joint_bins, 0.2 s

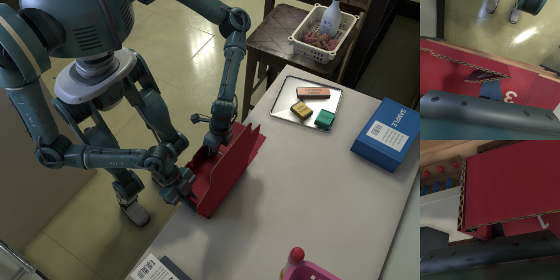R joints 13 14 -37 91 -1 -62 34, 503 -105 746, 59 7 -81, -12 99 0, 9. L joints 53 29 -86 86 66 -69 67, 414 89 744, -7 -14 -99, -15 98 -13, 0. Torso joints 434. Base. Camera 866 -389 1734, -41 41 -81, 75 66 -4

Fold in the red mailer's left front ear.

128 128 128 128 128 128 128 14 129 118 127 122 132 117 131 0 128 128 128 128
